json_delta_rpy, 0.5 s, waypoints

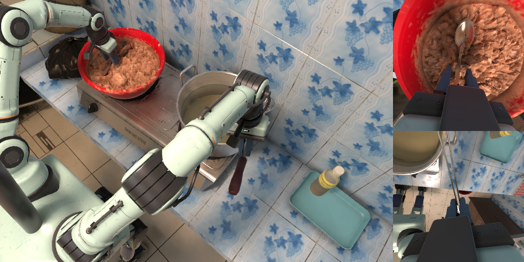R 373 -325 412, -7 -21 -97, 38 -91 17, 10. L 441 329 229, 17 1 -99, 11 -99 1, 34. Camera -25 -433 1169, 41 28 -87, 64 -76 5

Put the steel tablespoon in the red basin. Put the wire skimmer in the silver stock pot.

{"right": {"position": {"x": 35.6, "y": 87.9, "z": -31.4}, "rotation": {"roll": -9.4, "pitch": 12.6, "yaw": 12.2}, "grip": 0.00}, "left": {"position": {"x": -1.9, "y": 2.6, "z": 119.4}}}
